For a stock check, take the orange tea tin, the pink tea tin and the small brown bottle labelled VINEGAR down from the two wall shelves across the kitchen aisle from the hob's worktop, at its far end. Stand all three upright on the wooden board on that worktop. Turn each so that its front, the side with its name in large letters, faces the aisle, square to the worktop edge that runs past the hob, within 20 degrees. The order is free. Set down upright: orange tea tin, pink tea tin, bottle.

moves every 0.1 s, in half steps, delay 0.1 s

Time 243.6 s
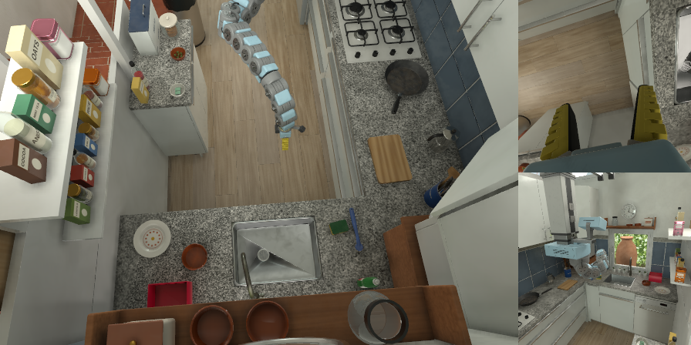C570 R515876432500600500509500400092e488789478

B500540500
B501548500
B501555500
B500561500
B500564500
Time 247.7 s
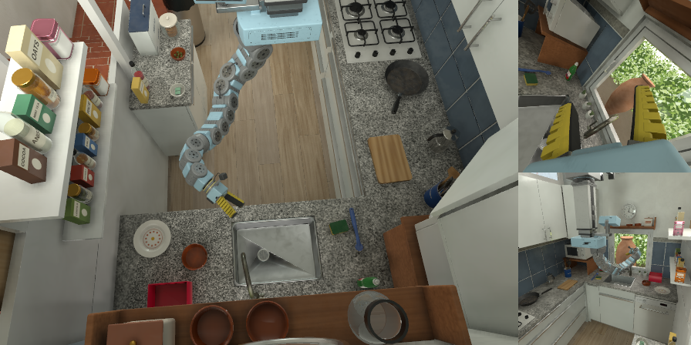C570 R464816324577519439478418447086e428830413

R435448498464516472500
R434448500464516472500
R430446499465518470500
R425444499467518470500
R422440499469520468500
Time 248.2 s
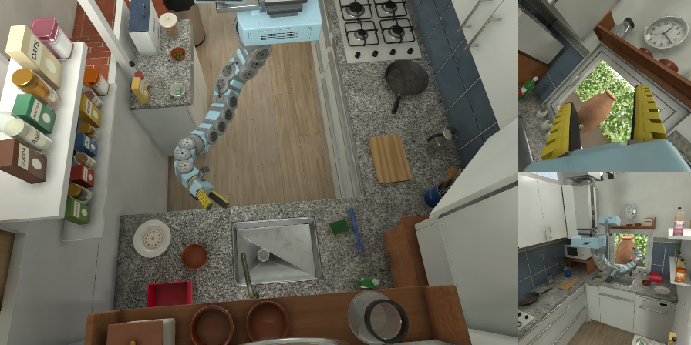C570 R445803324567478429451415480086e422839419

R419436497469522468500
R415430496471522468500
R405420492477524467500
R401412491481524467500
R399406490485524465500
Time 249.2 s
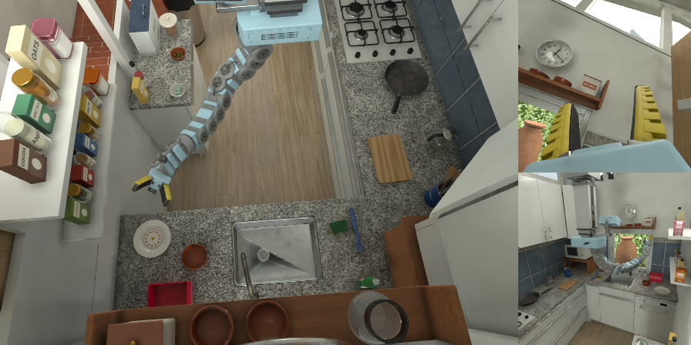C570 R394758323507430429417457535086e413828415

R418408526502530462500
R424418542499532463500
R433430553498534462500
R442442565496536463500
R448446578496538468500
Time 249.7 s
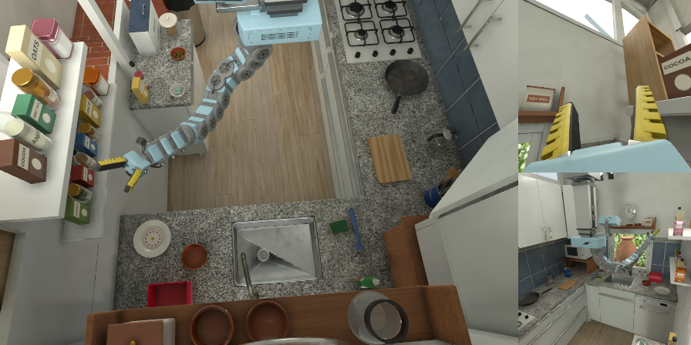C570 R372735331465435433420484558086e416814413

R454456590495540469500
R459462601493540471500
R464468614492540473500
R468472622494542474500
R473476633495542472500e534466483
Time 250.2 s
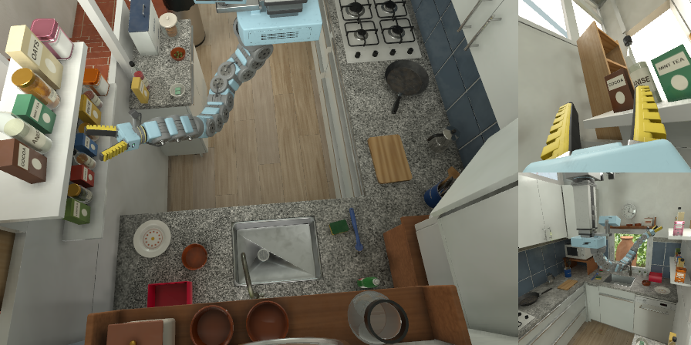C570 R359724357429447454443505582086e426806411

R475480636497540473500e527464490
R481482638500536476500
R483484639502532477500
R486486639504528476500
R486488642507526476500
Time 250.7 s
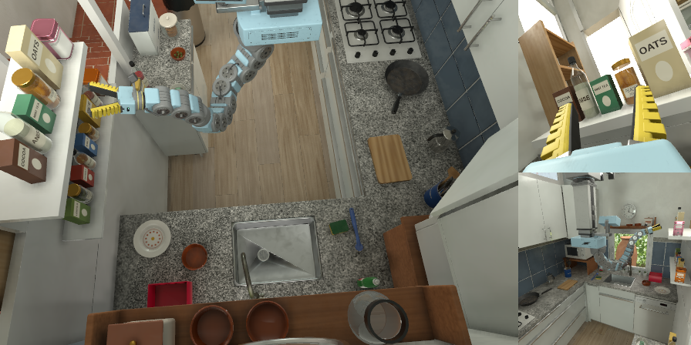C570 R352719393409464481474514596086e432796412

R484492638508522474500
R480494640511520474500
R475492636513516475500e456434542
R470492630513512475500e439434552
R459496611512508479500
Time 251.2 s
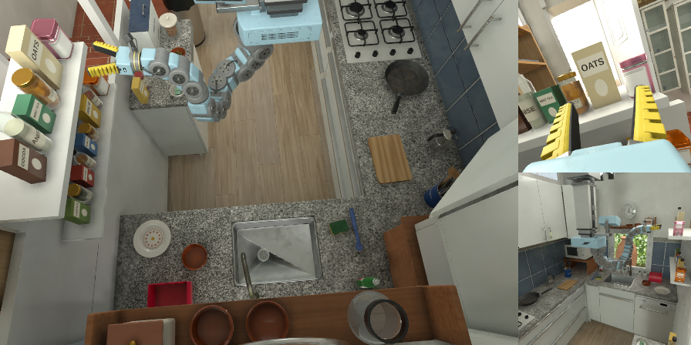C570 R347717431401486496495508600086e427780422

R451496583510504482500
R452498552506502487500
R457500526
R473500510501500498500
hold
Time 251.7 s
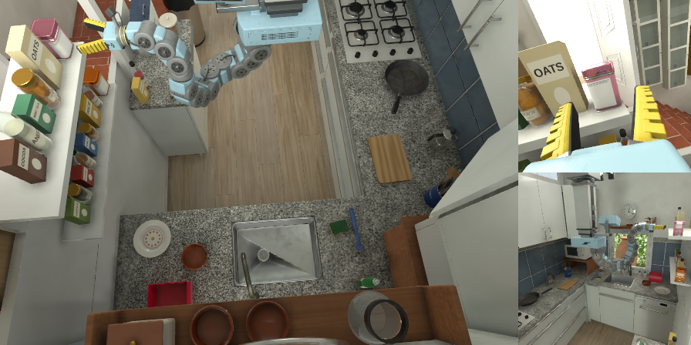C570 R335717451400500499499500600086e410772437

hold
R487500498500498500496
R470500498
R451500497500498500500
R438500498500496500500
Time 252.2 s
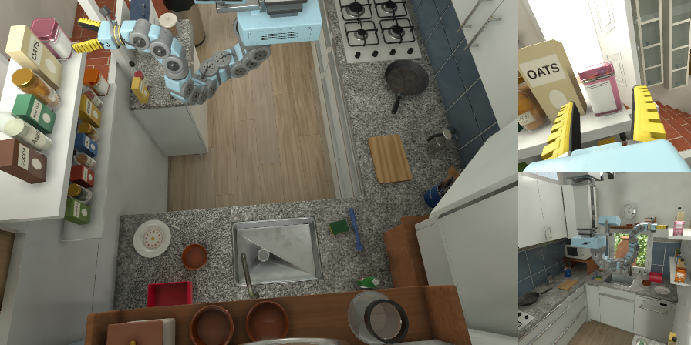C570 R331717451400500499499500600082e406772441

R434498500
R438498498
R451498497
R466500500
R472502498
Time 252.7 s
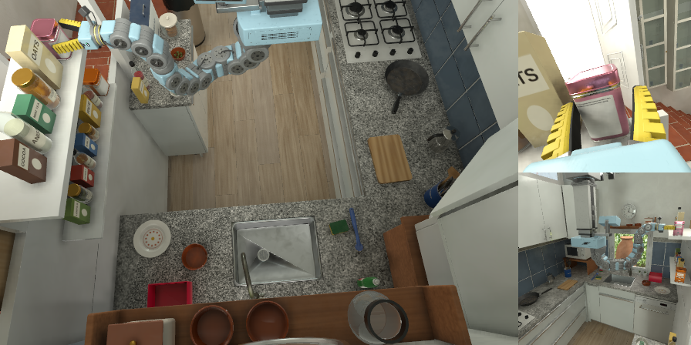C570 R314717451400501498498500600082e392772452

R478500497
R486498500
hold
hold
R500500500500500500460
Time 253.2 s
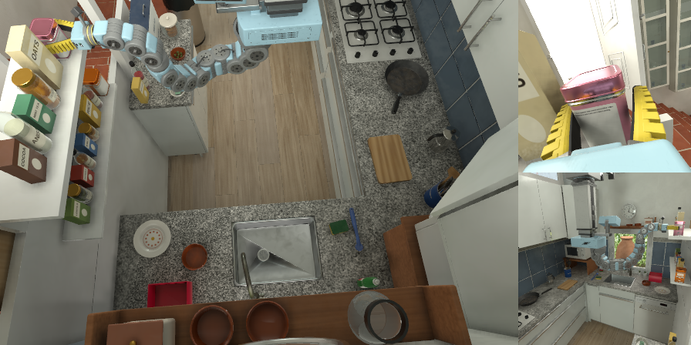C570 R309717450400500497497500600082e389772455

R500500500500500500460
R500500500500500500460
R500500500500500500460
R502500501499500502490
R502500501500500500490
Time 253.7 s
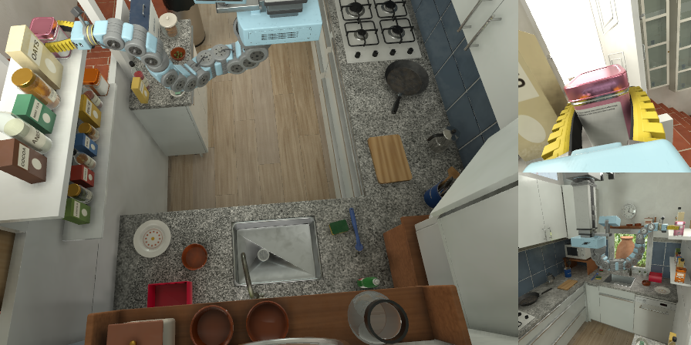C570 R309717450400500497497500600071e389772455

R500502500500500500490
hold
hold
hold
hold
R503488500
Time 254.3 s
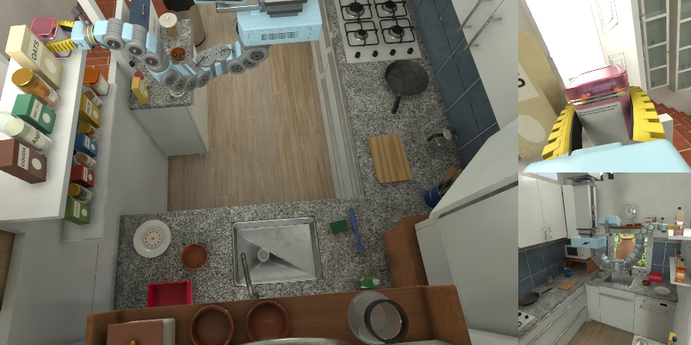C570 R309717450400500497497500600070e389772455

R510474500
R532464500
R556466500
R584476503
R603488504e574490440
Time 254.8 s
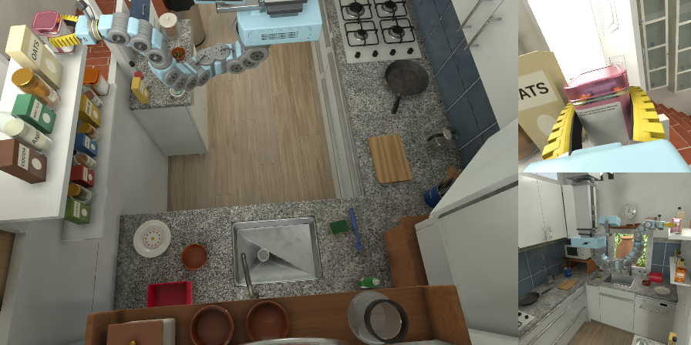C570 R318710451400500497497500600070e392767454

R608504500
R607516497500504500500
R599534491500508500500
R591552486500510497500
R579564482500512497500
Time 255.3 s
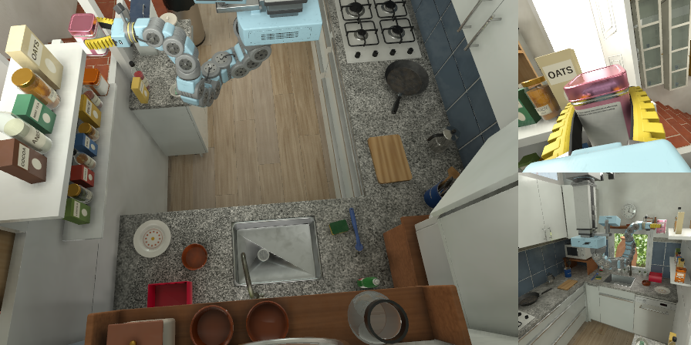C570 R346715450400499498498500600070e419768435

R571566479501512498500
R563574476501514498500
R561580477500514500500
R558584473500514500500
R554592472500516500500
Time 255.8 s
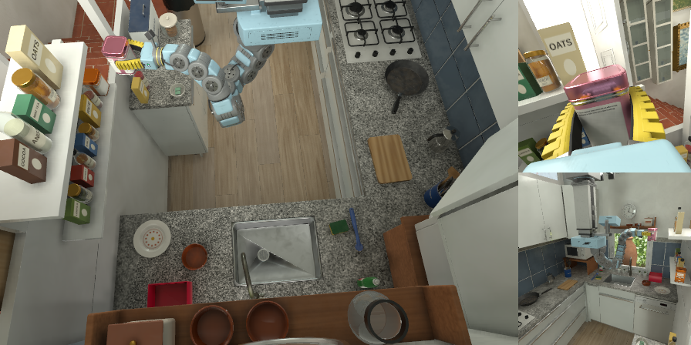C570 R365735444400500508508500600070e452779418

R551596470501518498500
R551598470501518498500
R547600472500516500500
R544600472500516500500
R541600473500516500500
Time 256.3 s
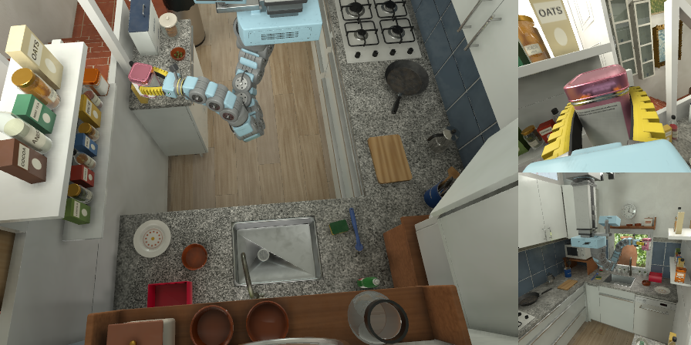C570 R378762436403499523523500597070e471806410

R537598475500516497500
R531588477500516497500
R524570480500512497500
R519558484500510500500
R516552487498508499500
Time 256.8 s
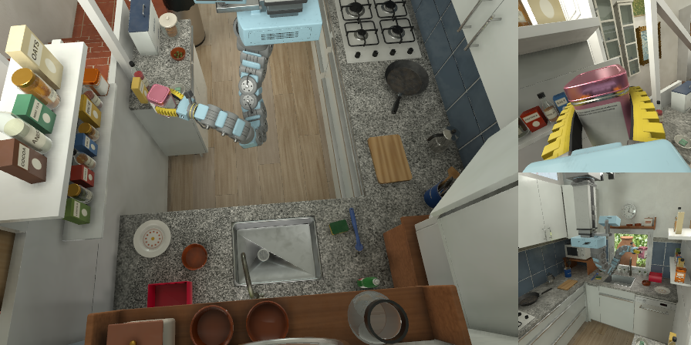C570 R387785430407500536536500593070e475834411

R512540489500506500500
hold
R500502500
hold
hold
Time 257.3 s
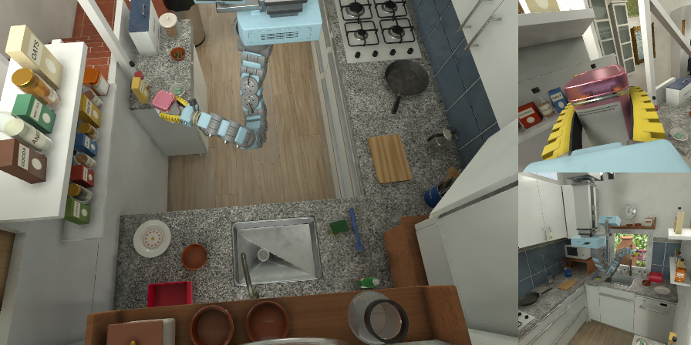C570 R389792429408500539539500592070e475842413

R498502499e494504498
R498512499e492514497
R500526500e496528499
R500540500500500500500e499540502
R500550500e500548503
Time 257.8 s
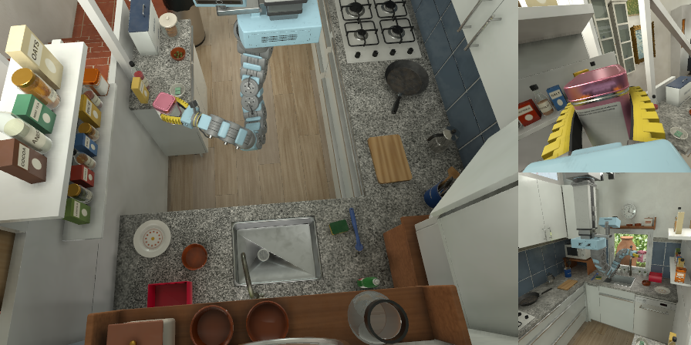C570 R389796429408500539539500592070e474845413

R500552500e500550503
R500546500e502546501
R500540500e498540499
R500540500e498540499
R500540500e500540500
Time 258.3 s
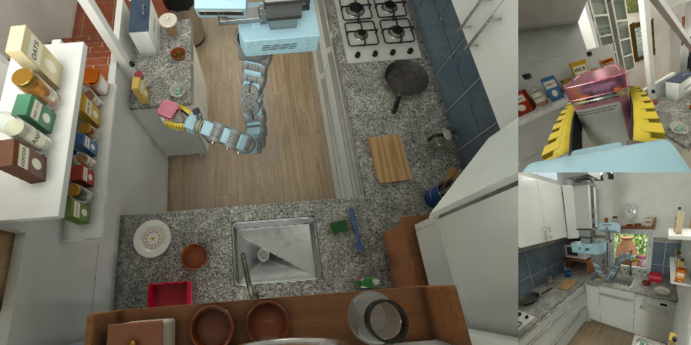C570 R389810429408500539539500592070e475859414

R500538500e500538500
R500534500e500536497
R500534500e498536496
R500528500e497532493
R500516500
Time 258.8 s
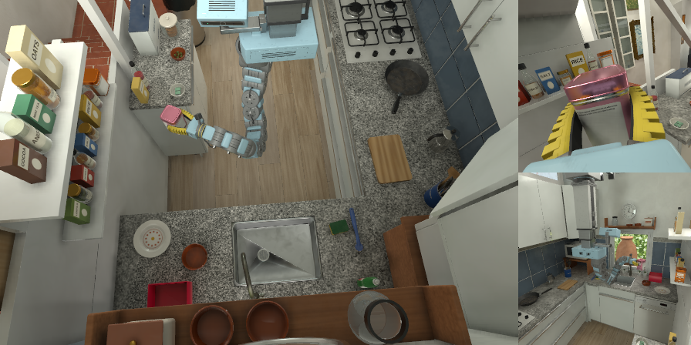C570 R389820429408500539539500592070e475869414

hold
hold
hold
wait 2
B500500501
B500500504
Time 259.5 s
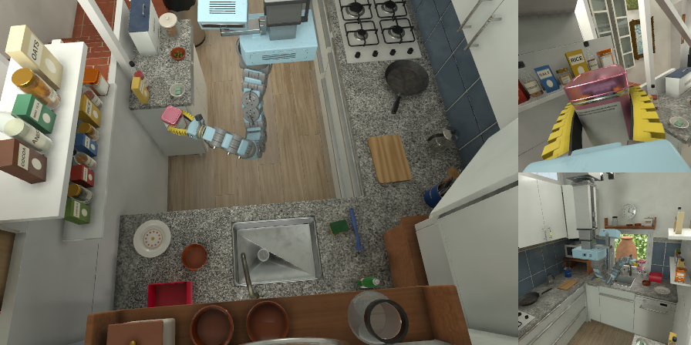C570 R389821429408500539539500592070e474872413

B500500508
B500500513
B500500517
B500500521
B500500525
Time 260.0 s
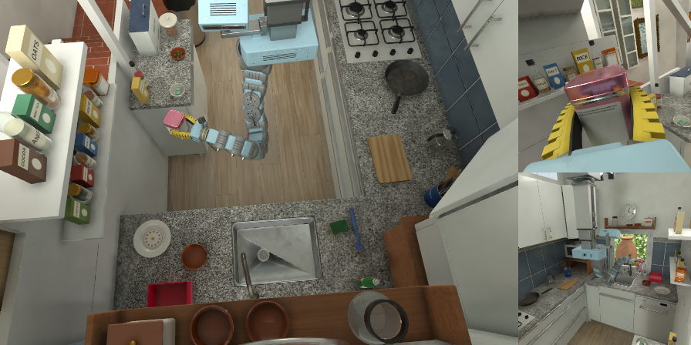C570 R392821423406500535535500594070e478872412

B500501530
B500501534
B500501538
B500501541
B501501545
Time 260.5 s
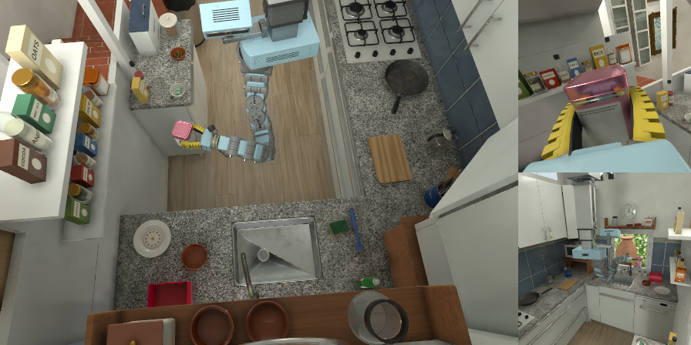C570 R404821409403500523523500597070e489872409

B501501549
B500502553
B500502556
B501502559
B501502562
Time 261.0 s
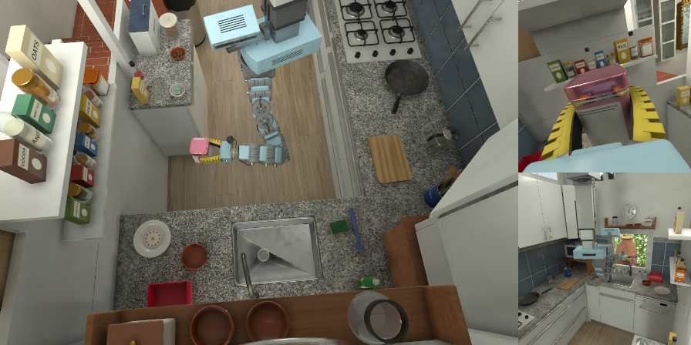C570 R425821389400500503503500600070e508872406

B501502565
B501502568
B501503571
B502503573
B503503575
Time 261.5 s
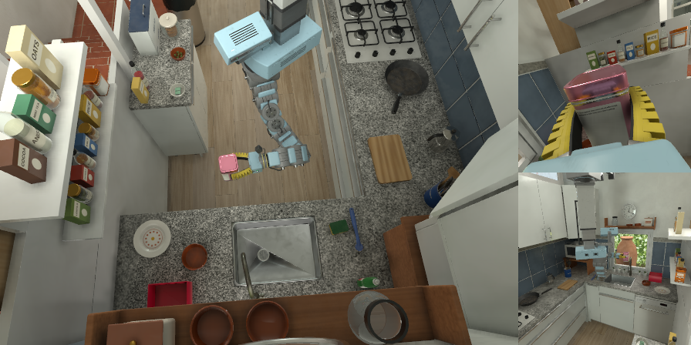C570 R458822371403500477477500597070e533872408

B502503577
B502503580
R500500500 B503503582
B504503583
B504503583
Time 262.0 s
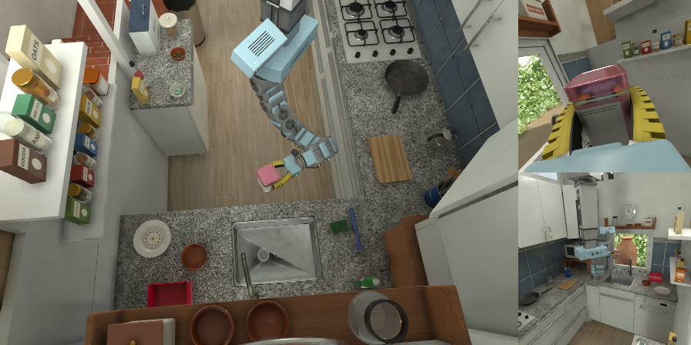C570 R500822359414500449449500586070e561872418

B504503584
B504503586
B505502586
B505502586
B505502586
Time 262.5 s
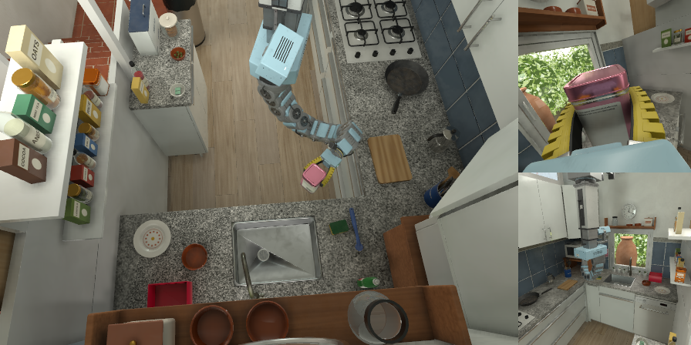C570 R546822361435500424424500565070e585872436

B505501587
B505501587
B505501585
B505500585
B505500584
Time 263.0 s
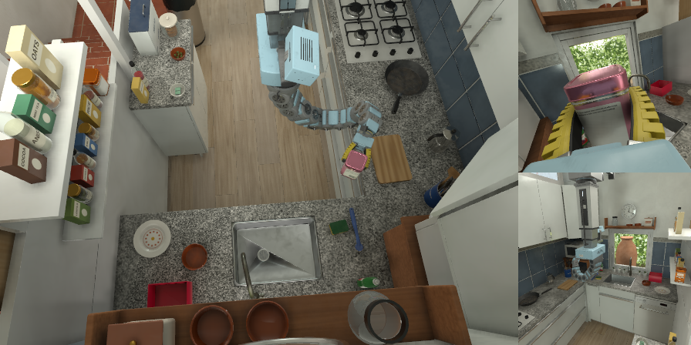C570 R589822378463500407407500537070e602872461

B505500583
B504500582
B504499580
B504499578
B504499576
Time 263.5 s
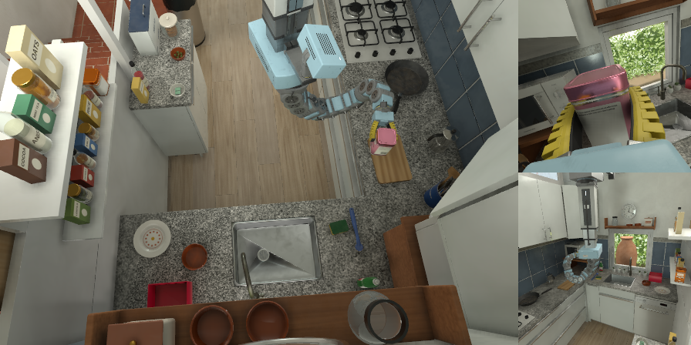C570 R622822406493500400400500507070e608872490

B503499574
B503499572
B502498569
B502498566
B502499563
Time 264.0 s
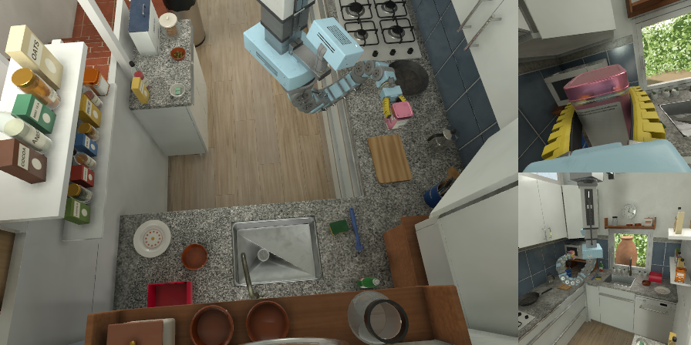C570 R641822439521500402402500479070e605872515

B502499560
B501499557
B501499554
B501499550
B501499547
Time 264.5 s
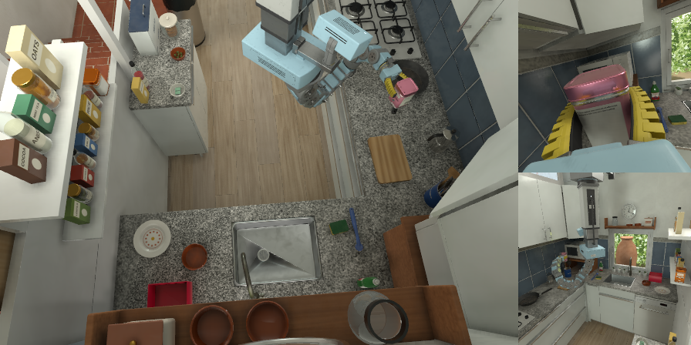C570 R650822468542500409409500458070e597872535

B501499543
B501499539
B500499535
B500500531
B501500527
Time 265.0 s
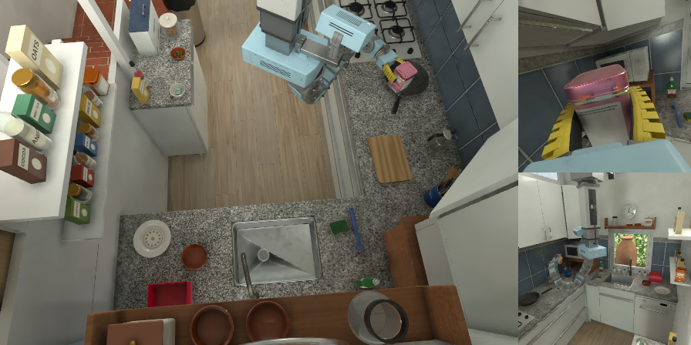C570 R651822489555500417417500445070e589872548

B500500523
B500500519
B500500514
B500499510
B500500506
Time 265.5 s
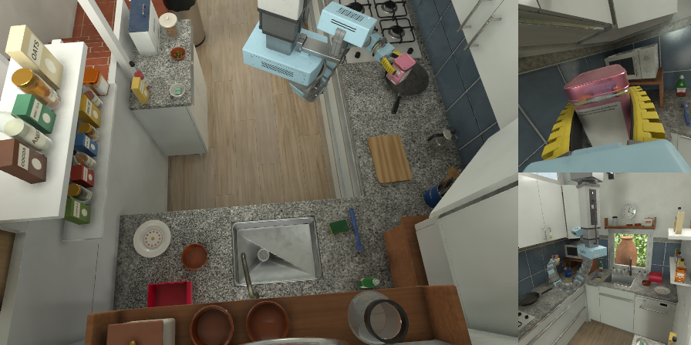C570 R651822500561500421421500439070e584872554

hold
hold
hold
R504510491500502500500
R508524479500506500500
